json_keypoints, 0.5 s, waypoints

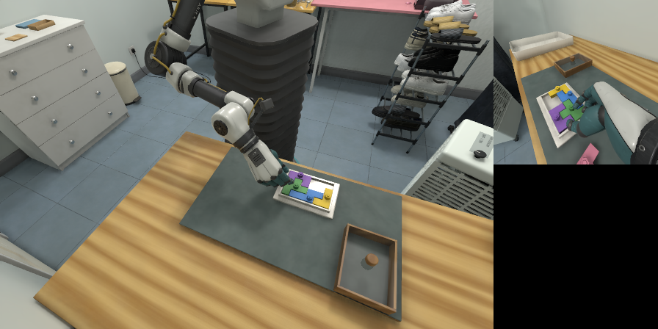R 413 -345 66, 32 55 -77, 87 -50 0, 13, tips 15 27 125, 15 67 125, 7 44 74, -10 40 66, -21 39 60. Base. Camera 632 -685 569, -49 43 -76, 69 73 -4
{"arm": {"points": [375.1, -411.2, 158.5, 398.8, -336.5, 66.1, 427.8, -353.2, 66.1], "thumb": [14.7, 26.7, 124.7], "index": [15.2, 66.6, 125.4], "middle": [6.6, 43.8, 74.1], "ring": [-9.6, 39.7, 66.3], "little": [-21.0, 39.3, 59.6]}, "base": [0.0, 0.0, 0.000]}

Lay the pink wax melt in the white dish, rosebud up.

{"arm": {"points": [284.8, -371.9, 166.3, 339.0, -328.6, 67.0, 353.0, -359.1, 67.0], "thumb": [14.5, 26.8, 124.7], "index": [15.1, 66.3, 125.3], "middle": [6.5, 43.9, 74.2], "ring": [-9.7, 39.8, 66.3], "little": [-21.3, 39.7, 59.1]}}
